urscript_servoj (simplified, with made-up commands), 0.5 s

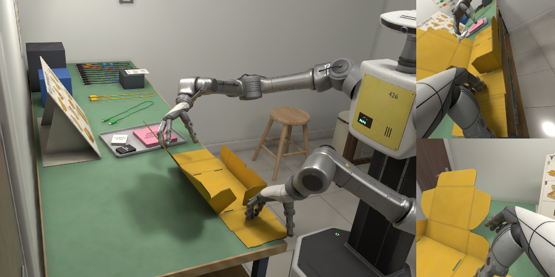R joints 48 53 -30 88 85 -52 32, 770 -247 893, -2 66 -75, 99 14 9, 102, tips 9 -8 133, 25 111 135, 7 110 135, -11 111 131. L joints 49 44 -34 102 75 -78 -15, 665 165 821, -1 4 -100, -40 92 4, 104, tips 9 10 133, 25 -111 135, 6 -112 135, -12 -113 132. Torso joints 589. Base. Camera 1268 854 1510, -43 -79 -44, -89 45 7
right: servoj([0.8382, 0.9289, -0.5323, 1.5327, 1.4827, -0.9028, 0.5625])
right: rq_move(3)
right: set_thumb([0.009, -0.008, 0.133])
right: set_index([0.025, 0.111, 0.135])
right: set_middle([0.007, 0.110, 0.135])
right: set_ring([-0.011, 0.111, 0.131])
left: servoj([0.8498, 0.7655, -0.5909, 1.7792, 1.3174, -1.3690, -0.2558])
left: rq_move(0)
left: set_thumb([0.009, 0.010, 0.133])
left: set_index([0.025, -0.111, 0.135])
left: set_middle([0.006, -0.112, 0.135])
left: set_ring([-0.012, -0.113, 0.132])
set_torso([0.589])
set_base([0.000, 0.000, 0.0000])

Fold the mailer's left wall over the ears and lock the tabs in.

right: servoj([0.7478, 0.8181, -0.5920, 1.5953, 1.2604, -0.7608, 0.7195])
right: rq_move(4)
right: set_index([0.025, 0.111, 0.136])
left: servoj([0.8580, 0.7593, -0.6065, 1.7670, 1.3113, -1.3824, -0.2490])
left: set_index([0.025, -0.113, 0.135])
left: set_middle([0.005, -0.118, 0.135])
left: set_ring([-0.012, -0.114, 0.132])
set_base([0.000, 0.000, 0.0002])
